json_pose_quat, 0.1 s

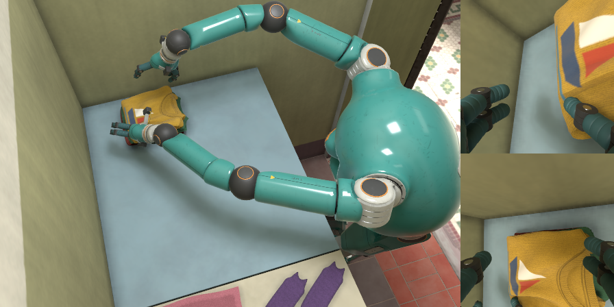R 760 -203 181, 48 -18 -86, -83 -41 -38, 100, tips 0 -59 146, 12 58 146, -12 58 147. L 833 -31 85, 74 -37 -56, -67 -32 -67, 58, tips 0 37 145, 12 -37 146, -12 -38 146. Base. Camera 345 819 1340, 9 -54 -84, -99 -14 -2
{"right": {"position": [0.760, -0.203, 0.181], "rotation": [0.063, -0.799, 0.540, -0.256], "gripper": 0.100, "thumb": [0.000, -0.059, 0.146], "index": [0.012, 0.058, 0.146], "middle": [-0.012, 0.058, 0.147]}, "left": {"position": [0.833, -0.031, 0.085], "rotation": [0.109, -0.674, 0.571, -0.456], "gripper": 0.058, "thumb": [0.000, 0.037, 0.145], "index": [0.012, -0.037, 0.146], "middle": [-0.012, -0.038, 0.146]}, "base": [0.000, 0.000, 0.000]}

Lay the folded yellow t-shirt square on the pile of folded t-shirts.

{"right": {"position": [0.761, -0.203, 0.180], "rotation": [0.063, -0.800, 0.540, -0.256], "thumb": [0.000, -0.059, 0.145], "index": [0.012, 0.058, 0.147]}, "left": {"position": [0.836, -0.030, 0.075], "rotation": [0.111, -0.674, 0.571, -0.455], "gripper": 0.061, "thumb": [0.000, 0.041, 0.146], "index": [0.012, -0.038, 0.146]}}
